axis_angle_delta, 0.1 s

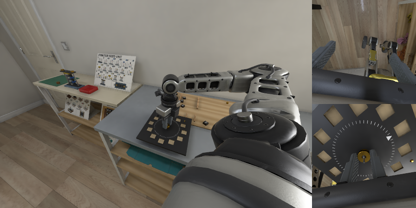R 295 -374 61, 0 0 -100, -5 -100 0, 25. L 360 280 317, 0 0 -100, 0 -100 0, 110. Base. Head -49 34. Camera 98 -66 428, 54 -62 -57, -75 -66 0

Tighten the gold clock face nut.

right position: 0.0 0.0 0.0; rotation: 0.00 0.00 -1.00 9.5; gripper: 0.0
left position: 0.0 0.0 0.0
base: 0.0 0.0 0.0
